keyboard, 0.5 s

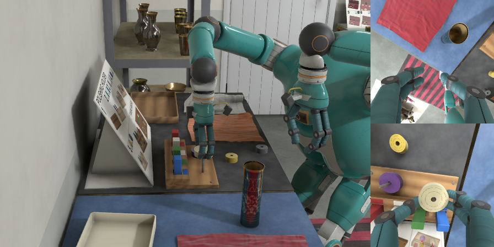R 55 575 1188, 0 100 -1, 24 -1 -97, 45, tips 0 -30 145, 12 34 146, -12 30 146. L 277 437 949, 0 100 0, -55 0 84, 31, tips 0 25 145, 12 -24 147, -12 -24 147. Base. Camera 661, 1 38 92, 100 -1 0

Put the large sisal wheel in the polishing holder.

R> f26 x14
